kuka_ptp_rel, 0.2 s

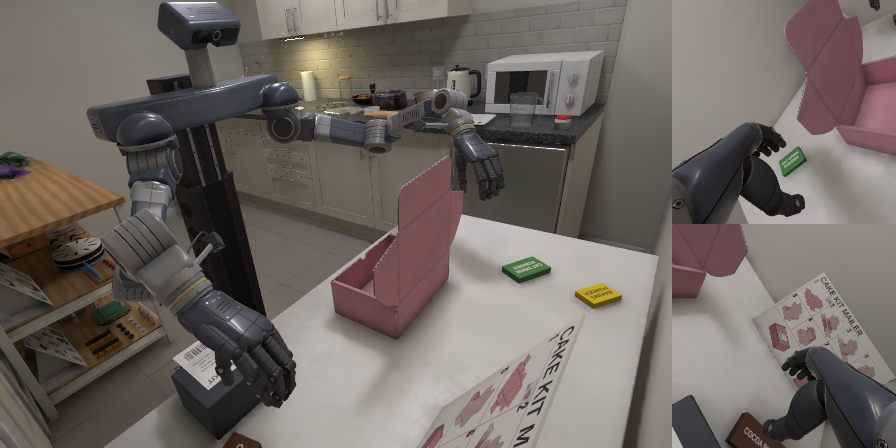R joints 40 64 -25 63 44 -83 -35, 645 -397 140, 13 -11 -98, 92 40 8, 76, tips 15 2 124, 21 92 126, 4 92 125, -13 92 122, -27 91 108. L joints 42 77 -55 61 80 -69 -25, 669 261 173, 14 -10 -98, -81 56 -17, 73, tips 15 -3 124, 21 -90 125, 4 -91 125, -12 -91 122, -28 -93 108. Torso joints 553. Base. Camera 996 -574 546, -62 65 -45, 76 64 -11

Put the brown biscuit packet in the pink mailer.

R: PTP_REL {A1 3.00, A2 -0.47, A3 -0.80, A4 -0.78, A5 -2.35, A6 2.05, A7 -1.41}
R: GRIP(75.8)
L: GRIP(72.8)
